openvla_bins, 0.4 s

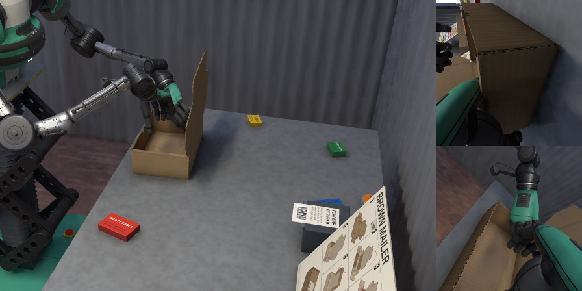R -185 -65 1651, 9 86 51, 22 -51 83, 70, tips 15 4 124, 21 89 126, 4 90 125, -13 90 122, -27 92 108. L -89 -72 1827, 73 61 29, 16 -57 81, 29, tips 15 -25 124, 21 -69 126, 4 -69 125, -13 -70 121, -27 -71 109. Base. Camera 1727, 4 -85 -53

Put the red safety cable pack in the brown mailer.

127 127 128 128 128 128 187 128 128 128 128 128 128 128 128 128 128 128 128 128 128 128 127 127 129 128 128 128 77 128 128 128 128 128 128 128 128 128 128 128 128 128 128 128 128 128 128
